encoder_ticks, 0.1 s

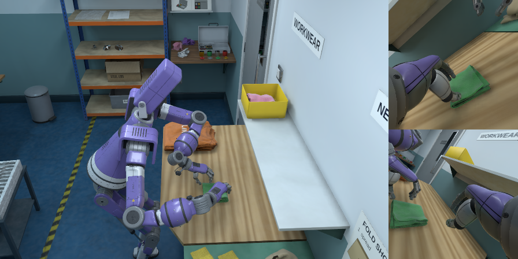R joints 18 53 15 110 110 -53 -55, 464 -273 953, 37 44 -82, 52 63 57, 28, tips 15 25 125, 21 69 125, 4 68 125, -13 69 122. L joints 102 3 -111 120 19 -108 118, 397 -88 864, 29 -1 -96, -96 1 -29, 43, tips 15 -18 124, 21 -76 126, 4 -75 125, -13 -76 122. Torso joints 416. Base. Camera 262 -1467 2141, 4 83 -56, 100 -5 1
2248,2657,2223,3302,3302,1445,1419,28,15,25,125,21,69,125,4,68,125,-13,69,122,3210,2081,780,3410,2266,824,3396,43,15,-18,124,21,-76,126,4,-75,125,-13,-76,122,416,0,0,2048

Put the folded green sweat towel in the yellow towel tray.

2248,2657,2223,3302,3302,1445,1420,28,15,25,124,21,69,125,4,69,125,-13,69,122,3198,2075,770,3391,2253,835,3398,43,15,-18,124,21,-76,126,4,-76,125,-13,-76,122,416,0,0,2048
